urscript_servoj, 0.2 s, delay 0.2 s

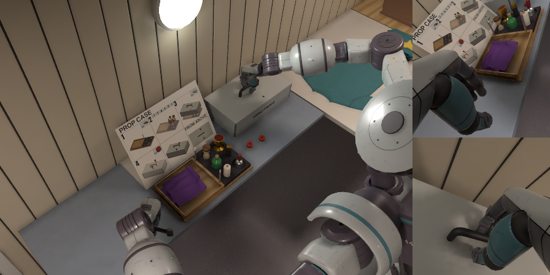R joints 126 48 -113 92 58 -57 73, 873 -300 922, 0 0 -100, 96 -26 0, 23, tips 21 36 153, 30 80 154, 6 80 155. L joints 86 92 -65 110 109 -51 -35, 591 493 969, 1 0 -100, -71 70 -1, 34, tips 21 -31 154, 30 -85 155, 6 -86 155. Torso joints 434. Base. Camera -3 802 2230, 46 -44 -77, -68 -73 0
servoj([2.1910, 0.8392, -1.9670, 1.6003, 1.0101, -0.9945, 1.2806]) # right
rq_move(205) # right
set_thumb([0.021, 0.036, 0.153]) # right
set_index([0.030, 0.080, 0.154]) # right
set_middle([0.006, 0.080, 0.155]) # right
servoj([1.4994, 1.6097, -1.1302, 1.9176, 1.9077, -0.8883, -0.6117]) # left
rq_move(182) # left
set_thumb([0.021, -0.031, 0.154]) # left
set_index([0.030, -0.085, 0.155]) # left
set_middle([0.006, -0.086, 0.155]) # left
set_torso([0.434])
set_base([0.000, 0.000, 0.0000])

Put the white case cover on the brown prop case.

servoj([2.1908, 0.8404, -1.9670, 1.6007, 1.0107, -0.9926, 1.2774]) # right
rq_move(232) # right
set_thumb([0.022, 0.042, 0.153]) # right
set_index([0.030, 0.072, 0.154]) # right
set_middle([0.006, 0.072, 0.155]) # right
set_middle([0.006, -0.085, 0.155]) # left
set_base([0.000, 0.000, -0.0004])
